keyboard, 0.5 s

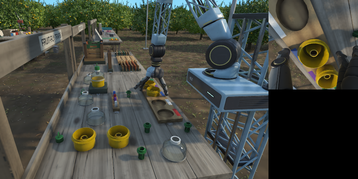R 141 468 1096, -2 100 0, -94 -2 35, 152, tips 0 -92 176, 30 124 157, 0 90 178, -30 125 157. Base. Camera 518, 1 39 92, 100 -1 0

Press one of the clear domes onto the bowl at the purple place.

> a38 r49 w53 q4 x28 thumb 0 16 0 middle 0 -18 0
